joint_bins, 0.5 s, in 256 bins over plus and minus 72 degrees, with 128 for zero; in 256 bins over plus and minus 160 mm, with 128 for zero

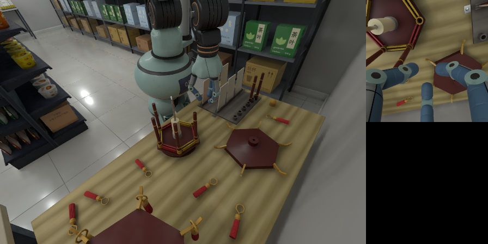R joints 31 17 130 4 29 -72, 309 -193 219, 0 -1 -100, 80 60 0, 28, tips 0 -22 146, 19 11 147, -19 11 147. Torso joints 318. Base. Camera 544 -612 562, -47 55 -69, 81 58 -8

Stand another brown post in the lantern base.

96 123 134 125 125 155 51 128 128 128 128 128 128 128 128 128 128 128 128 128
